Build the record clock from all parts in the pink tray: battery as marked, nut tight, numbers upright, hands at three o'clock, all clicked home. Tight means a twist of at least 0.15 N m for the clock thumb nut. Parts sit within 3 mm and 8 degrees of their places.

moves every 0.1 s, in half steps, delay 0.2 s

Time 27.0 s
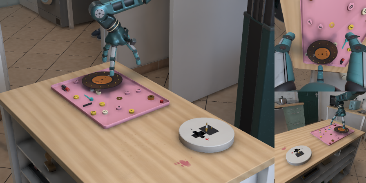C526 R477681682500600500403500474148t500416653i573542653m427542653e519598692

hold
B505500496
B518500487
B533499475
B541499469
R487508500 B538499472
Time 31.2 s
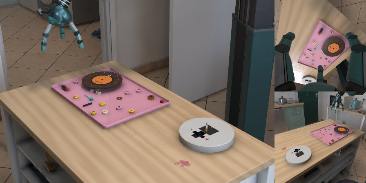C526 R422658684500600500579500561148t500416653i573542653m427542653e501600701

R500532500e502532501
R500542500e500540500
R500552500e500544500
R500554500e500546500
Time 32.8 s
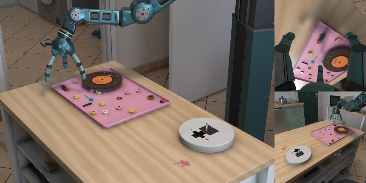C526 R422692684500600500579500561148t500416653i573542653m427542653e501631701

R500534500e502546501
R500522500e502534501
hold
hold
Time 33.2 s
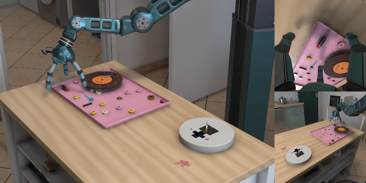C526 R422701684500600500579500561148t500416653i573542653m427542653e501643701

hold
hold
hold
hold
hold
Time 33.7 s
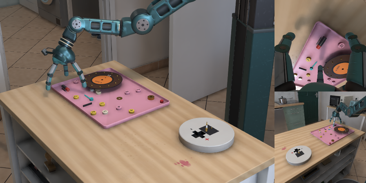C526 R422701684500600500579500561148t500416653i573542653m427542653e501643701

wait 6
Rt500501500i499499500m501499500
Rt500508501i491495501m509495501
Rt500527506i474485506m526485506
Rt500539506i471483505m529483505
Rt500535503i471483502m529483502
Rt500523499i476486498m524486498
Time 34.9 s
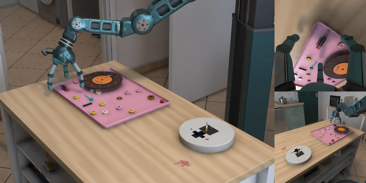C526 R422701684500600500579500561116t500434657i557533656m443533656e501643701

Rt500514497i482490496m518490496
Rt500512494i488493495m512493495
hold
Rt500505497
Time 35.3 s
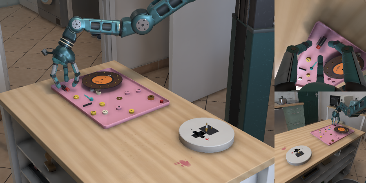C526 R422701684500600500579500561046t500468655i526515654m474515654e501643701

hold
hold
R497510510t500488493i510506493m490506493
R497520518t500492488i505503485m495503485
R498530516500502500500t500497486i503502486m497502486
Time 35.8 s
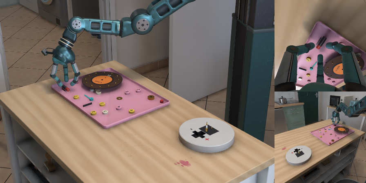C526 R422701684500600500579500561042t500470651i525514651m475514651e501642701

R498534506t500507490i496498491m504498491
R500532500i498499497m502499497
R500524500t500505498i497498499m503498499
R501518498t500502501i496498498m504498498
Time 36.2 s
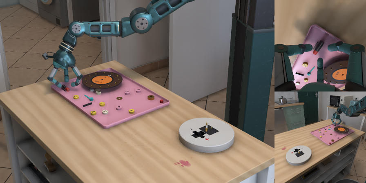C526 R421708687500600500580500561043t500471637i526515637m474515637e500641702

R500510500t500504501i484491491m516491491
Rt500498500i498499500m502499500
Rt500500499
hold
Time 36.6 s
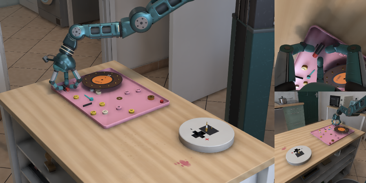C526 R421710686499600500580501561027t500474637i517510632m483510632e500641702

Ri503502502m497502502
Rt500503501i498499501m502499501
Rt500505501i496498501m504498501
Rt500505500
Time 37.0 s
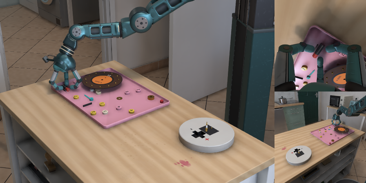C526 R421710687499600500580501561035t500474636i522513636m478513636e500641702

Rt500504500i495497500m505497500
R498502499t500503500i495497500m505497500
Rt500503500i495497499m505497499
Rt500499500i499499499m501499499
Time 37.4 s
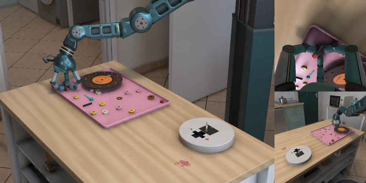C526 R421710687500600500580500561022t500480636i516509637m483510637e500641702

Rt500501499i497498497m503498497
Rt500503498i494497496m505497496
Rt500503498
Rt500503499
